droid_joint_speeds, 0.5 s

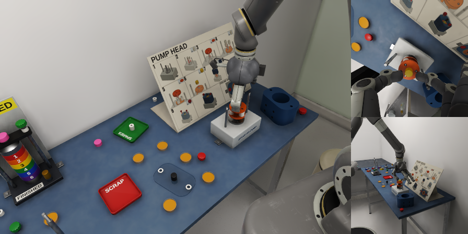R joints 13 29 3 113 -13 45 22, 543 -88 139, -1 1 -100, 73 -68 -2, 27, tips 0 -26 158, 30 124 157, 0 24 160, -30 125 157. Torso joints 858. Base. Camera -13 329 703, 70 -23 -68, -37 -92 -7

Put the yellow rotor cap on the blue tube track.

[0.00, 0.00, 0.00, 0.00, 0.00, 0.00, 0.00, 0.92, 0.000, 0.013, 0.001, 0.000, 0.000, 0.000, 0.000, -0.018, 0.000, 0.000, 0.000, 0.000, 0.000, 0.000, 0.000, 0.000]
